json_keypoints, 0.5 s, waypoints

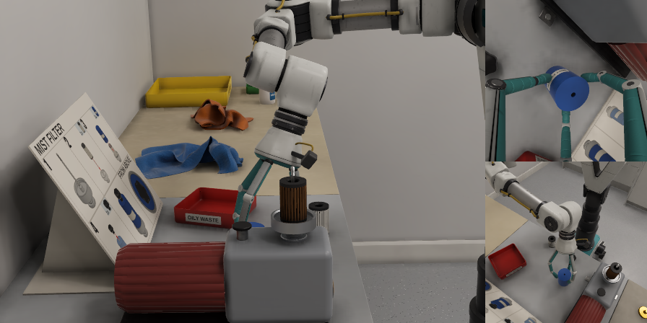R 516 110 63, 35 21 -91, 93 2 36, 54, tips 0 -34 199, 29 17 199, -29 16 199. Camera 508 1305 577, 1 -96 -30, -100 0 -3
{"arm": {"points": [474.5, 84.5, 173.1, 481.3, 109.4, 50.2, 550.8, 110.6, 76.8], "thumb": [0.0, -33.7, 198.7], "index": [29.5, 17.0, 198.9], "middle": [-28.8, 16.2, 199.4]}}

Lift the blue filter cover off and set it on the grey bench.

{"arm": {"points": [473.5, 84.1, 160.1, 487.3, 109.1, 39.8, 543.0, 110.1, 61.2], "thumb": [0.0, -25.0, 196.6], "index": [19.1, 10.2, 196.4], "middle": [-17.2, 8.6, 196.4]}}
